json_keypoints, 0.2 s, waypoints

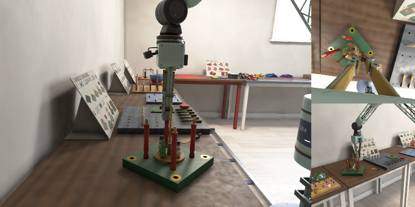R 844 248 165, 0 0 -100, 3 -100 0, 17. Camera 917 1035 381, -4 -97 -22, -100 3 3
{"arm": {"points": [843.7, 248.7, 285.4, 843.3, 266.7, 165.3, 844.2, 230.1, 165.4]}}

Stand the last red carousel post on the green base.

{"arm": {"points": [843.3, 248.4, 276.5, 843.2, 262.9, 156.5, 843.9, 233.8, 156.6]}}
